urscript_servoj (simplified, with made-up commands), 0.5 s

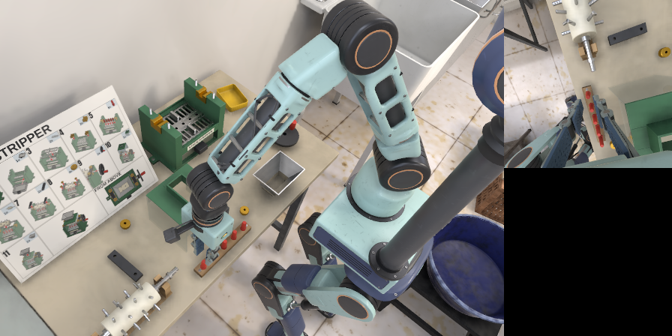R joints -39 29 23 116 -17 39 -16, 253 370 859, -1 0 -100, 100 -1 -1, 26. Torso joints 319. Base. Camera -7 683 1749, 31 -52 -80, -75 -64 13
servoj([-0.6870, 0.5105, 0.4056, 2.0198, -0.3044, 0.6736, -0.2781])
rq_move(208)
set_torso([0.319])
set_base([0.000, 0.000, 0.0000])

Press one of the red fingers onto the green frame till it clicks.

servoj([-0.7070, 0.5559, 0.3812, 2.0217, -0.3309, 0.6267, -0.2578])
set_base([0.000, 0.000, 0.0001])
